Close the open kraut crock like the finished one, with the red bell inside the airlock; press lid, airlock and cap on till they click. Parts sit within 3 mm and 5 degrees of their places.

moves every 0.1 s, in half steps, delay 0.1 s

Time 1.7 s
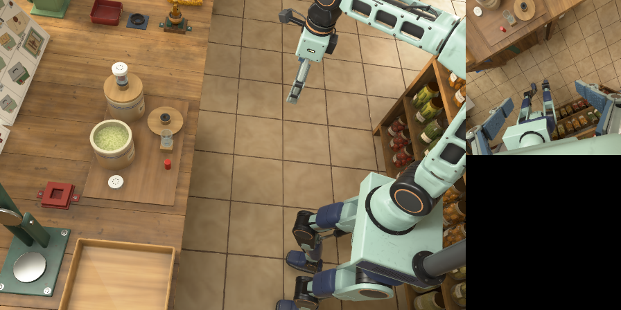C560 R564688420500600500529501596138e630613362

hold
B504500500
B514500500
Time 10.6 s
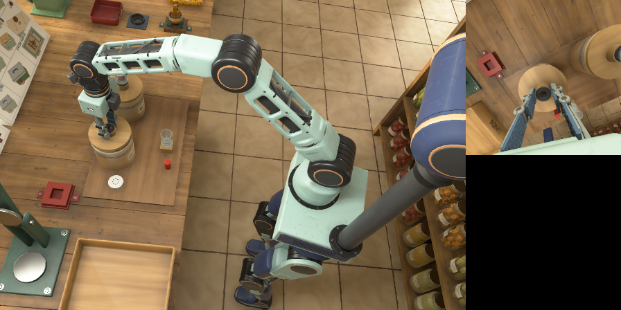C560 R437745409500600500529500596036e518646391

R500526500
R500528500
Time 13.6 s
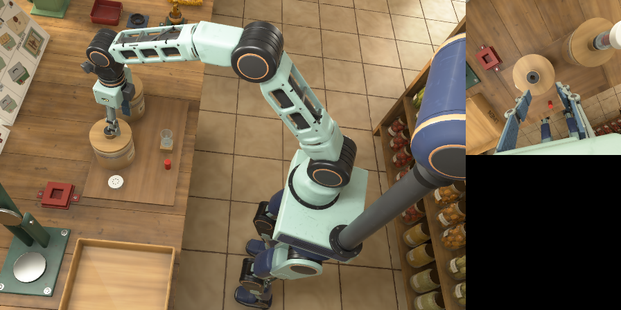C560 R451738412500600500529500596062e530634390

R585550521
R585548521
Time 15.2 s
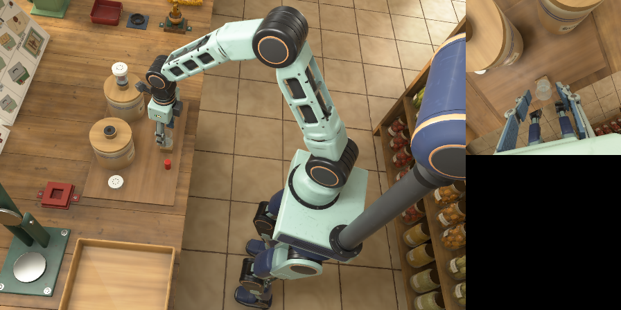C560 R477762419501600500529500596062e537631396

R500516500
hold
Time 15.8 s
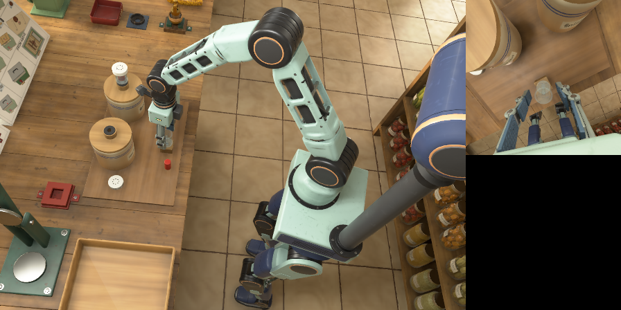C560 R478764419500600500529500596055e536632396

R500500500500500500460
R500500500500500500460
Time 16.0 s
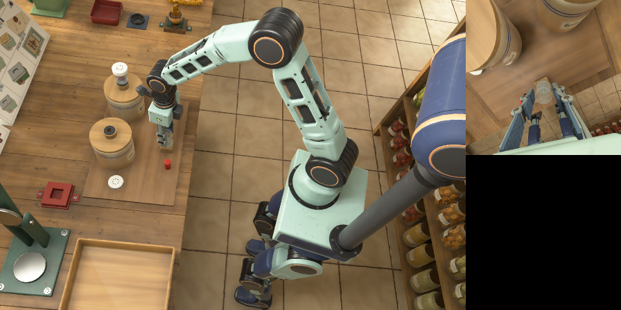C560 R478764419500600500529500596037e536632396

R500500500500500500490
R500500500500500500490
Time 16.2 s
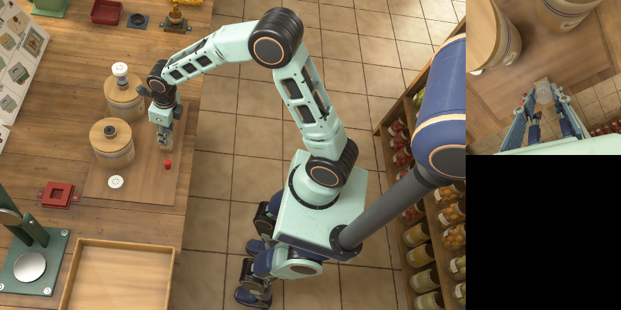C560 R478764419500600500529500596036e536632396

R500500500500500500490
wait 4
R500472500
R500442500
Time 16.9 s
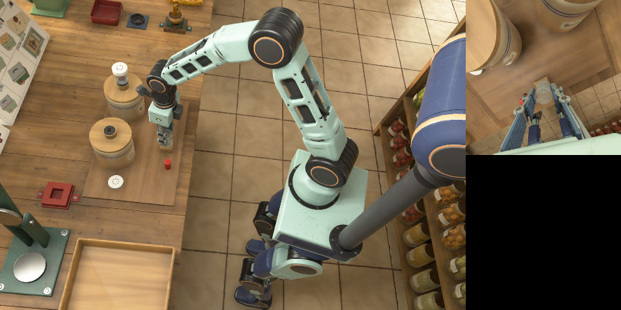C560 R477762419500600500529500596036e537631396

R498416500
R492402498
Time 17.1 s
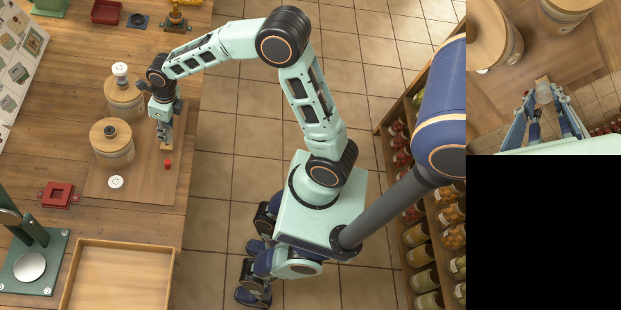C560 R477752419500600500529500596036e541627393

R479398495
R467400492
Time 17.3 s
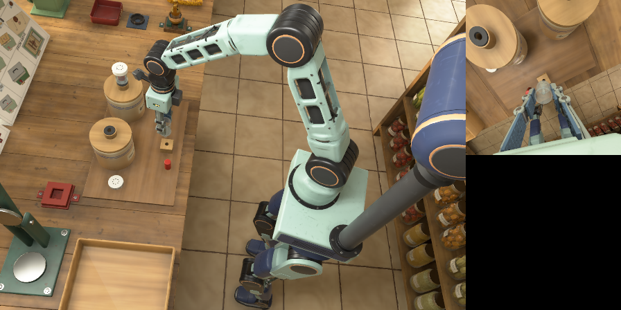C560 R475741418500600500529500596036e545624391

R448412487
R430424482
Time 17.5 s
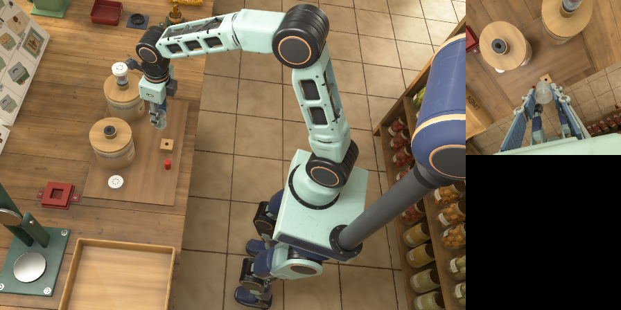C560 R470731417500600500529500596036e545624390

R415448479
R403466476
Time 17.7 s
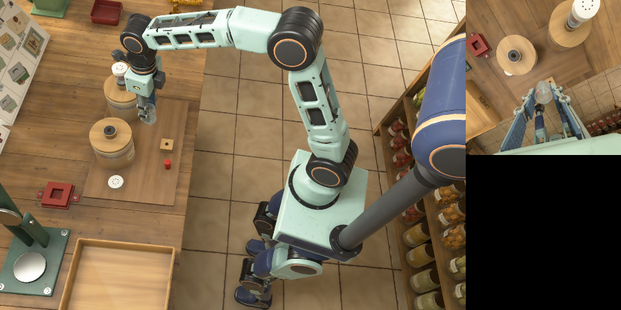C560 R461724415501600500529500596036e541627390

R397484474
R403498476
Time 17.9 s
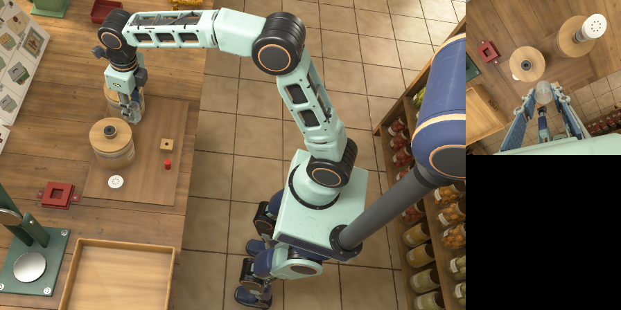C560 R450722412501600500529500596036e532632390

R420504480
R441506487
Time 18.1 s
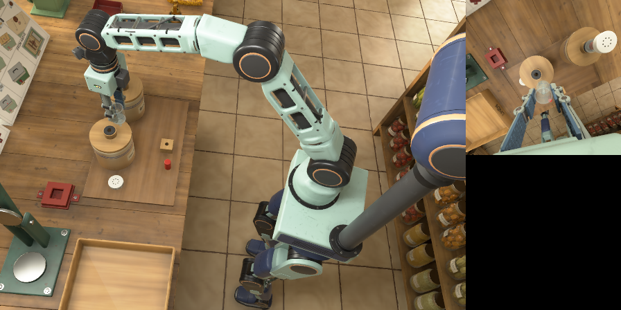C560 R441723409502600500529500596036e525638390

R471504493
R492502498
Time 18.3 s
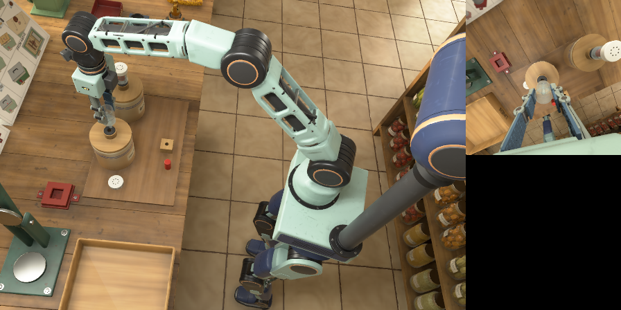C560 R437723409501600500529500596036e522641390

R500500500
hold
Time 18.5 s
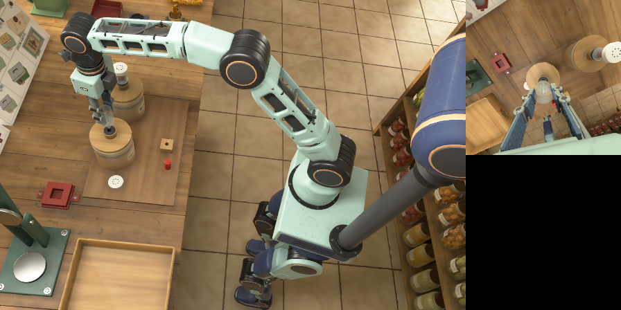C560 R437723409500600500529500596036e522641390

R500504500
R498514500
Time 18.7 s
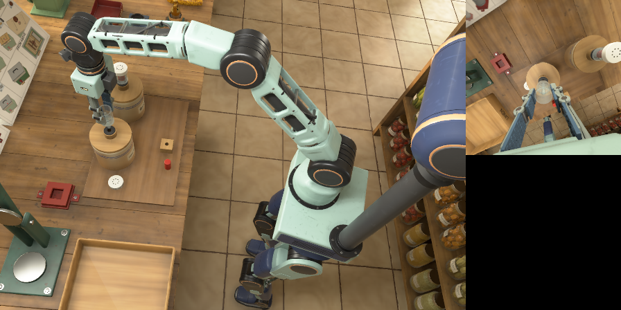C560 R437723409500600500529500596036e522641390

R498524501
R500532502
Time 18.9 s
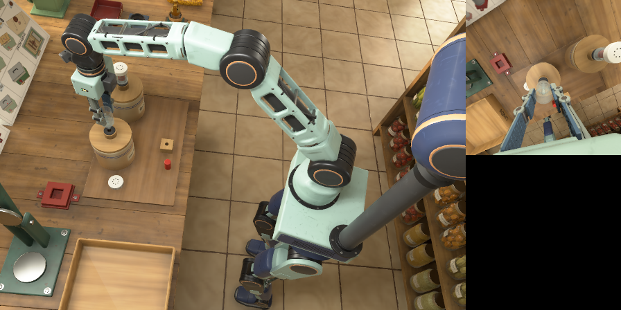C560 R437726409501600500529500596036e522642390

R500534500
R500532500
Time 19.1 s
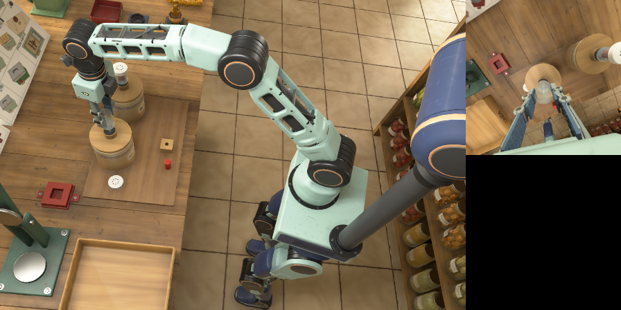C560 R437730409501600500529500596036e521643390

R500530500
R500528500
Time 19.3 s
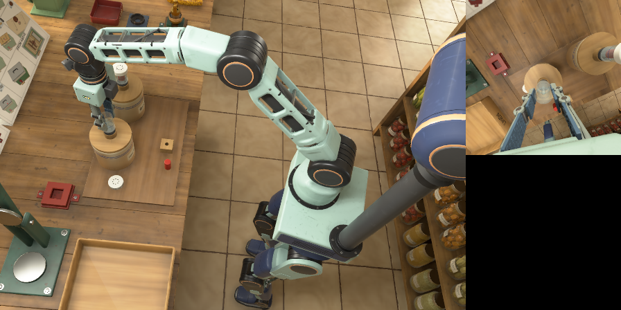C560 R437732409500600500529500596036e521643390

R500530500
R500530500
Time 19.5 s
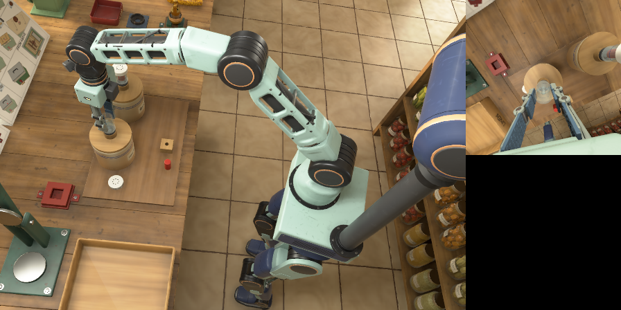C560 R437732409499600500529500596037e521643390

R500530500
hold
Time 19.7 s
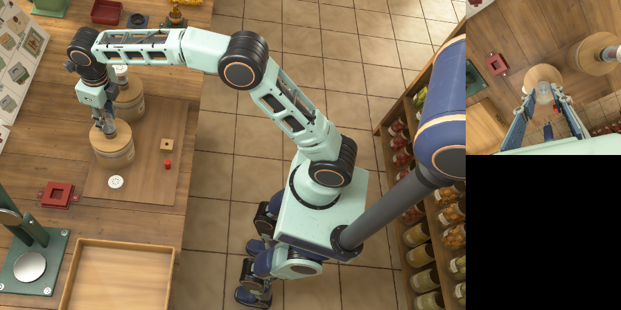C560 R437733409499600500529500596037e521643390

hold
R500514500
R500506500
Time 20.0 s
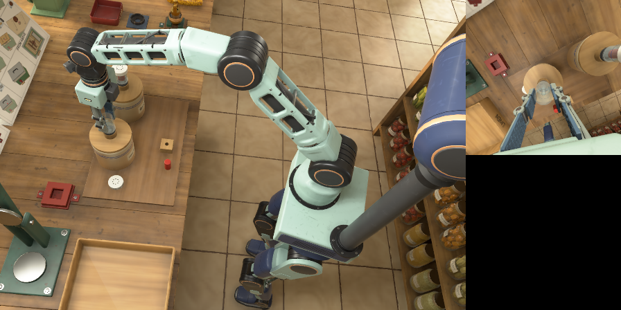C560 R437733409499600500529500596036e521643390

R500500500
R500494500
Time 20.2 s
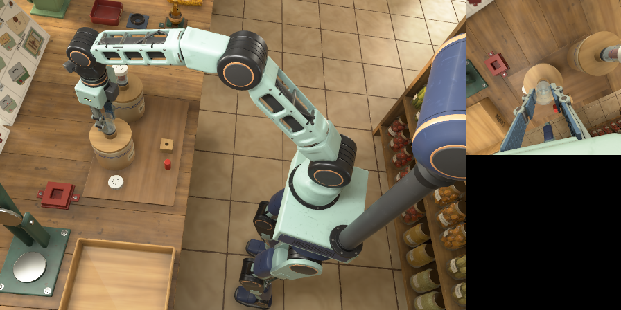C560 R437733409500600500529500596036e521643390

hold
hold
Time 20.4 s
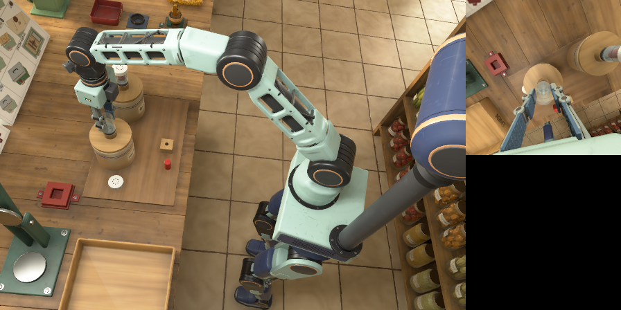C560 R437733409500600500529500596036e521643390

R500494500500500500513
hold
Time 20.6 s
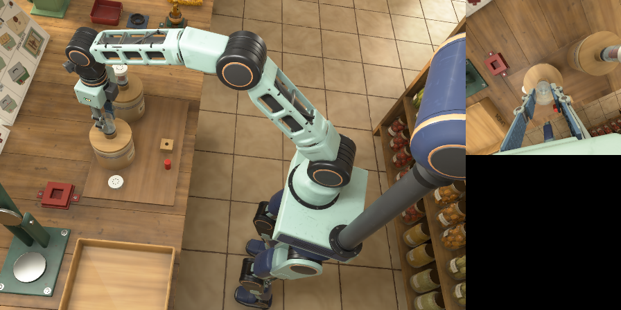C560 R437733409500600500529500596036e521643390

hold
hold
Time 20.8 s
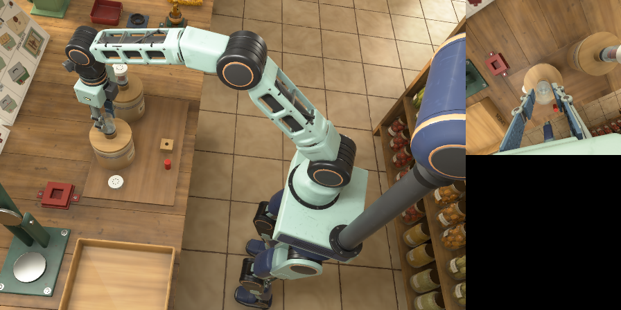C560 R437732409500600500529500596049e521643390

R500488500
R500464500
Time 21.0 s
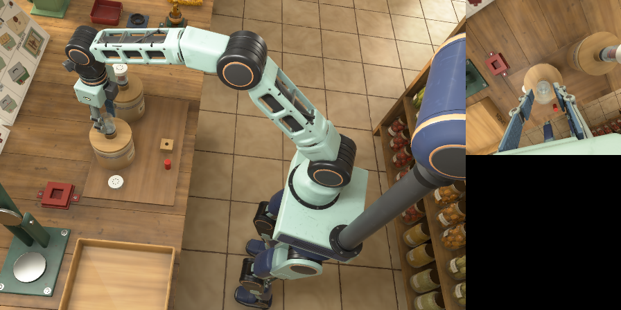C560 R437732409500600500529500596049e521643390

R502444499
R507440498
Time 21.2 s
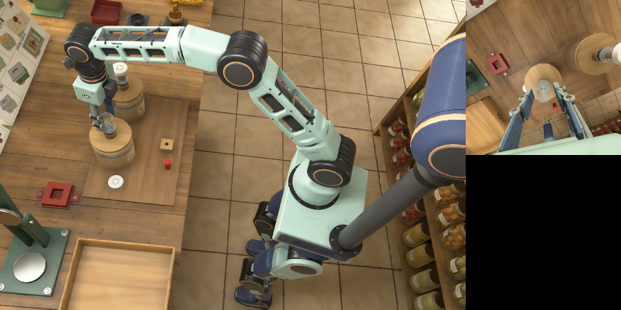C560 R437727409500600500529500596049e522642390

R516454496500500500496
R526482494
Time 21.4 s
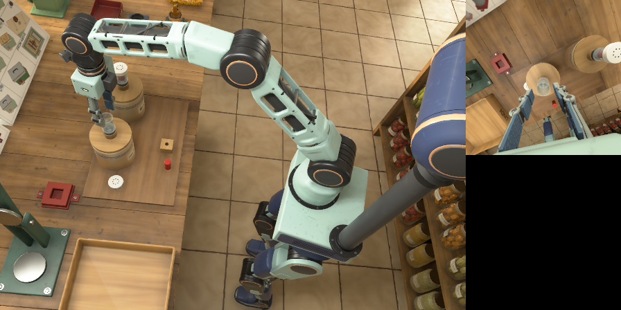C560 R438721409500600500529500596049e524639389

R537516493
R549546492
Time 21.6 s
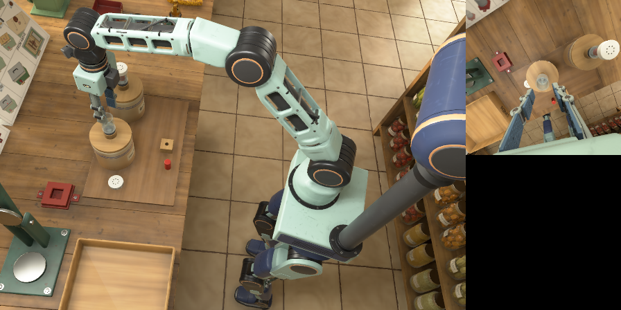C560 R441720408500600500529500596045e527636389

R558566490
R561572488
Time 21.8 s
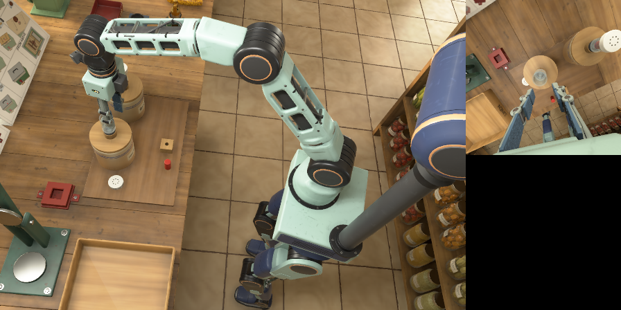C560 R447726407500600500529500596045e531633388

R563576487
R563578487
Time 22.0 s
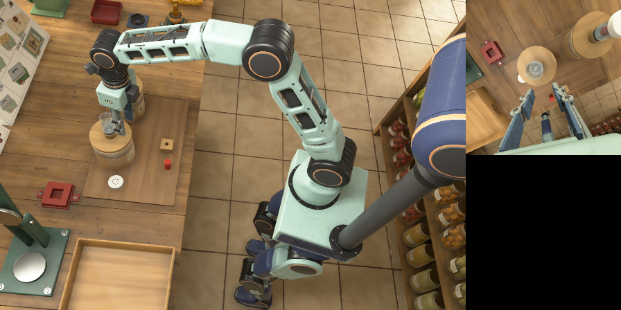C560 R454734405500600500529500596045e534630387

R565578487
R565578487
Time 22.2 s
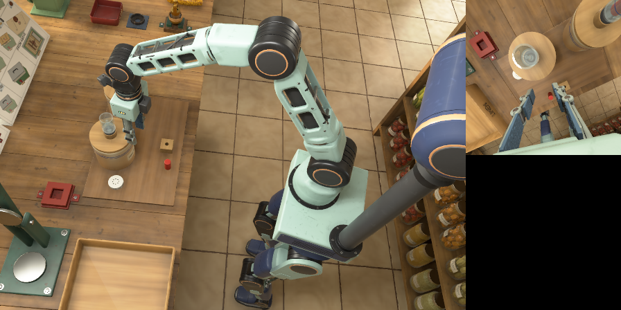C560 R461743404500600500529500596045e536629387

R563574487
R563574487
